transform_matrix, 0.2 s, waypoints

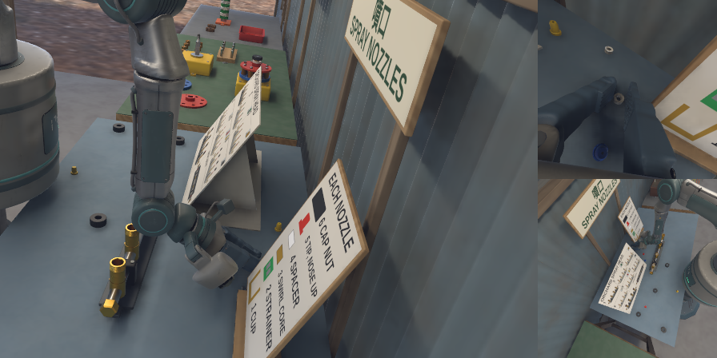R 578 -318 839, 85 -7 -52, 0 -99 13, 19. Base. Camera 317 -1025 1460, 29 83 -48, 96 -24 16
matrix: 0.529 -0.003 0.849 0.578 0.106 -0.992 -0.070 -0.318 0.842 0.127 -0.524 0.839; gripper: 0.019
base: 0.000 0.000 0.000

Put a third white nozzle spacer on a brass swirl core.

matrix: 0.529 -0.003 0.849 0.578 0.106 -0.992 -0.070 -0.318 0.842 0.127 -0.524 0.840; gripper: 0.011
